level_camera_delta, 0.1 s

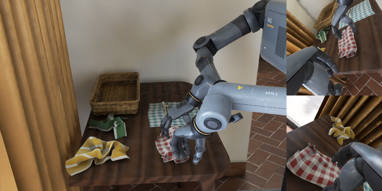R 109 590 970, -1 100 0, -100 -1 -5, 59, tips 16 9 124, 27 85 124, 6 85 125, -16 85 121. L 123 525 735, 0 100 0, 52 0 -85, 28, tips 17 -24 123, 25 -69 125, 6 -68 124, -15 -69 121. Base. Camera 648, -2 40 92, 100 4 0

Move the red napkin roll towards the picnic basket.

R500504500500500500499t500500500i500500500m500500500r500500500 L500500500500500500501t500500500i500500500m500500500r500500500 B500500500
